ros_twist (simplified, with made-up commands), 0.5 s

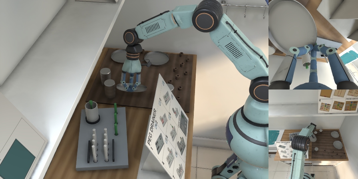R 564 -51 162, 3 31 -95, -9 95 30, 0, tips 0 -9 146, 5 5 145, -6 5 144. Base. Camera 328 1128 1148, 14 -76 -64, -99 -17 -2

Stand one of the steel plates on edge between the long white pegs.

twist: {linear: {x: 0.047, y: 0.199, z: 0.123}, angular: {x: 0.69, y: -0.01, z: 0.18}}
gripper: {position: 0.004}
thumb: {thumb_x: 0.000, thumb_y: 0.000, thumb_z: 0.000}
index: {index_x: 0.000, index_y: 0.000, index_z: 0.000}
middle: {middle_x: 0.000, middle_y: 0.000, middle_z: 0.000}
cmd_vel: {linear: {x: 0.000, y: 0.000}, angular: {z: 0.000}}
